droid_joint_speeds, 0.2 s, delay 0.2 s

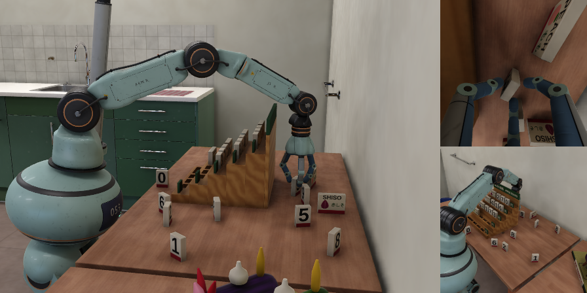R joints -19 55 58 -3 61 42, 603 221 872, -1 0 -100, 93 -37 -1, 40, tips 0 -28 147, 24 14 146, -24 14 146. Torso joints 274. Base. Camera 613 -1229 1333, -18 96 -24, 98 18 0

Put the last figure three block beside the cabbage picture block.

[0.00, 0.01, -0.01, 0.00, 0.00, 0.00, 0.72, 0.000, 0.000, 0.000, 0.000, 0.000, 0.000, 0.000, 0.000, 0.000, 0.000, 0.000, 0.000, 0.00]
